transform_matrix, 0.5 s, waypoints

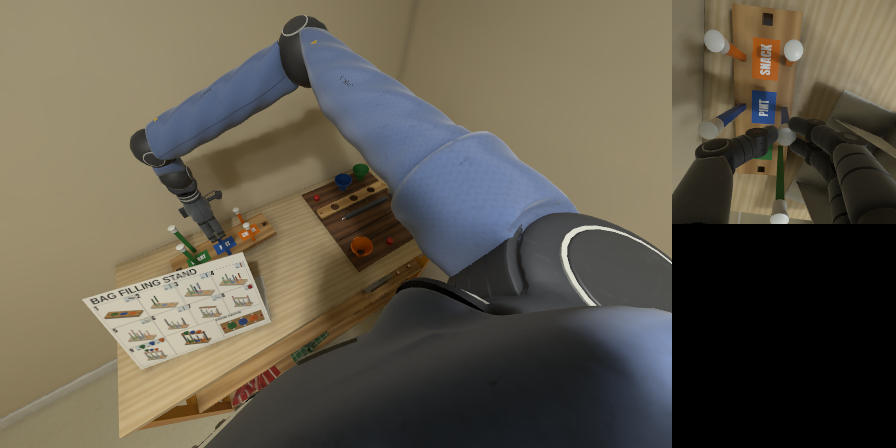R 761 94 184, -3 2 -100, -99 -15 3, 12, tips 0 -18 176, 15 15 177, -15 18 178. Base. Head -31 53. Camera 123 -42 868, 51 -31 -80, -52 -85 0
matrix: 0.147 -0.989 -0.029 0.761 -0.989 -0.147 0.024 0.094 -0.028 0.025 -0.999 0.184; gripper: 0.012; thumb: 0.000 -0.018 0.176; index: 0.015 0.015 0.177; middle: -0.015 0.018 0.178
base: 0.000 0.000 0.000
head: -0.548 0.923

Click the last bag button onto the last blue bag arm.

matrix: 0.147 -0.989 -0.028 0.761 -0.989 -0.147 0.024 0.095 -0.028 0.024 -0.999 0.177; gripper: 0.000; thumb: 0.000 -0.007 0.172; index: 0.015 0.007 0.175; middle: -0.015 0.006 0.174
